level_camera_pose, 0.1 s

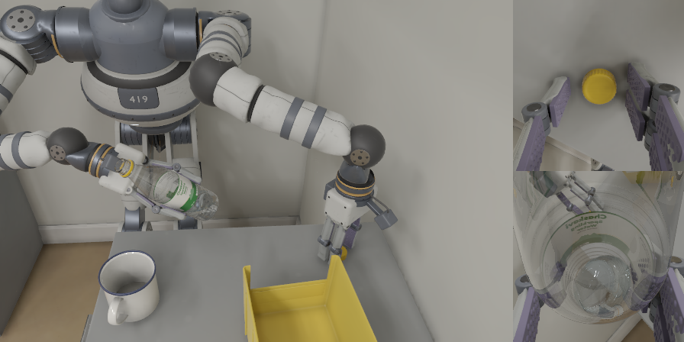R -119 482 562, 93 32 -20, -37 64 -67, 59. L 177 570 523, 0 100 0, -75 0 -67, 52. Camera 590, 2 60 80, 100 -3 0
R470621391593532480463564433059 L544642381500600500425500433052

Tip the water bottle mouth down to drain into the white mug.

R472619388588543479458548423054
